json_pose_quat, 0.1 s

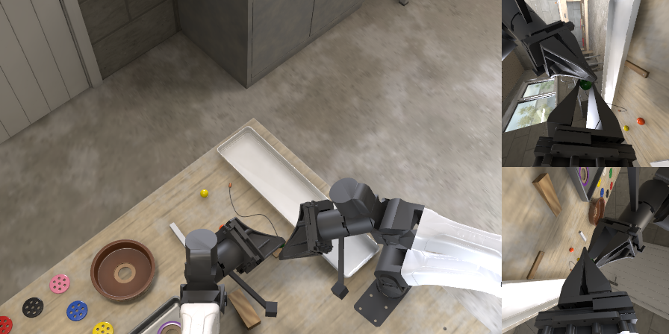R 249 -140 152, 66 56 -50, 23 48 84, 0. L 273 -149 157, -5 -97 -25, 29 23 -93, 19. Camera 5 257 1281, 33 -39 -86, -75 -66 1
{"right": {"position": [0.249, -0.140, 0.152], "rotation": [0.260, 0.276, 0.822, 0.426], "gripper": 0.000}, "left": {"position": [0.273, -0.149, 0.157], "rotation": [0.069, 0.132, 0.780, -0.607], "gripper": 0.019}}

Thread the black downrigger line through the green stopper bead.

{"right": {"position": [0.240, -0.132, 0.154], "rotation": [0.262, 0.278, 0.818, 0.430]}, "left": {"gripper": 0.009}}
